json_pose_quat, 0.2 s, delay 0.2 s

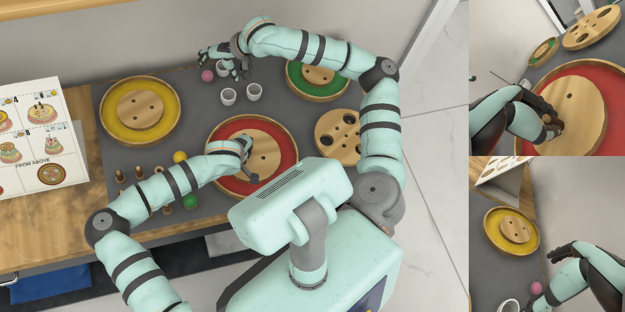R 622 -223 174, 0 0 -100, 91 42 0, 81, tips 13 -10 103, 18 89 104, 3 90 105. L 436 -159 57, -2 -5 -100, -49 87 -3, 11, tips 13 -26 105, 21 -50 107, 5 -50 105. Base. Camera 41 274 1226, 32 -32 -89, -64 -77 5
{"right": {"position": [0.622, -0.223, 0.174], "rotation": [0.001, -0.538, -0.843, 0.000], "gripper": 0.081, "thumb": [0.013, -0.010, 0.103], "index": [0.018, 0.089, 0.104], "middle": [0.003, 0.090, 0.105]}, "left": {"position": [0.436, -0.159, 0.057], "rotation": [0.017, 0.251, -0.968, 0.021], "gripper": 0.011, "thumb": [0.013, -0.026, 0.105], "index": [0.021, -0.050, 0.107], "middle": [0.005, -0.050, 0.105]}, "base": [0.000, 0.000, 0.000]}

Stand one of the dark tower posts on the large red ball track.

{"right": {"rotation": [0.002, -0.537, -0.843, 0.000]}, "left": {"position": [0.436, -0.159, 0.060], "gripper": 0.015, "thumb": [0.012, -0.024, 0.105], "index": [0.021, -0.051, 0.107], "middle": [0.005, -0.053, 0.105]}}
